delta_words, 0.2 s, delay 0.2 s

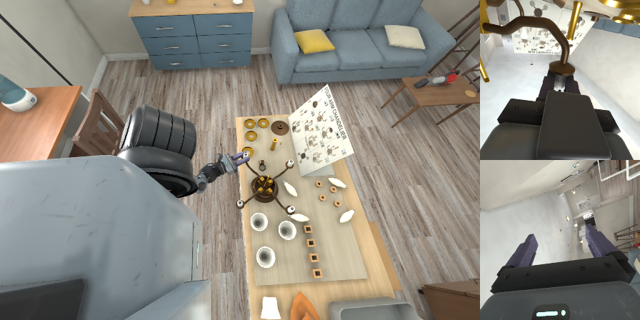R 452 241 -420, 98 -18 3, 16 95 26, 94. L 29 804 424, 88 0 48, -48 1 88, 23. Base. Head 85 63. Camera 1755, 0 89 45, 100 0 0

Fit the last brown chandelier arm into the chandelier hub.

R right 0 L right 1 down 2 tipaway 0 close 23 B500500500 E500500
